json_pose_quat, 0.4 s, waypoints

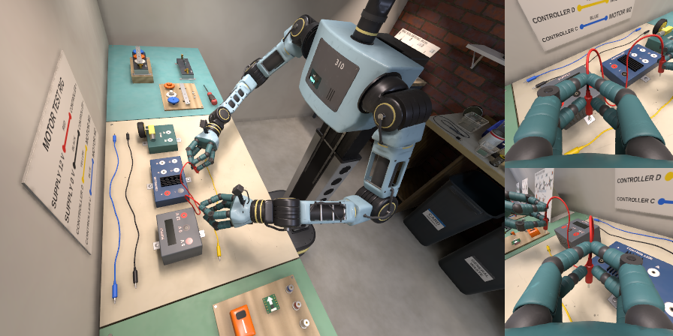R 524 14 117, 58 78 -23, 77 -62 -17, 0, tips 18 -2 132, 19 8 132, -19 11 130, -19 -10 130. L 531 213 144, 77 -48 -41, -56 -83 -9, 0, tips 18 4 132, 19 -7 133, -19 -11 131, -19 10 131. Base. Camera 624 528 703, -36 -57 -74, -92 35 18
{"right": {"position": [0.524, 0.014, 0.117], "rotation": [0.327, -0.727, -0.292, -0.528], "gripper": 0.000, "thumb": [0.018, -0.002, 0.132], "index": [0.019, 0.008, 0.132], "middle": [-0.019, 0.011, 0.130], "ring": [-0.019, -0.010, 0.130]}, "left": {"position": [0.531, 0.213, 0.144], "rotation": [0.124, 0.796, -0.268, 0.528], "gripper": 0.000, "thumb": [0.018, 0.004, 0.132], "index": [0.019, -0.007, 0.133], "middle": [-0.019, -0.011, 0.131], "ring": [-0.019, 0.010, 0.131]}, "base": [0.000, 0.000, 0.000]}

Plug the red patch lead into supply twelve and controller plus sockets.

{"right": {"position": [0.592, 0.050, 0.121], "rotation": [0.215, -0.704, -0.167, -0.656], "thumb": [0.019, 0.012, 0.124], "index": [0.019, -0.014, 0.121], "middle": [-0.019, -0.006, 0.122], "ring": [-0.019, 0.008, 0.122]}, "left": {"position": [0.564, 0.188, 0.153], "rotation": [0.084, 0.729, -0.149, 0.663], "thumb": [0.019, -0.012, 0.124], "index": [0.019, 0.017, 0.119], "middle": [-0.019, 0.010, 0.121], "ring": [-0.019, -0.010, 0.121]}}
